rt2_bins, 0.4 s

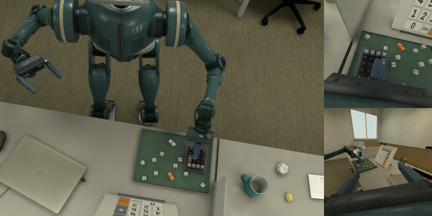R 284 -285 1016, 68 73 -7, 72 -65 25, 110. L 507 325 807, 69 -13 -71, -19 -98 0, 0. Base. Camera 889 55 2117, -42 9 -90, 2 100 9

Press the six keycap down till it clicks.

0 128 128 128 128 128 128 0 128 128 121 128 127 128 255 128 128 128
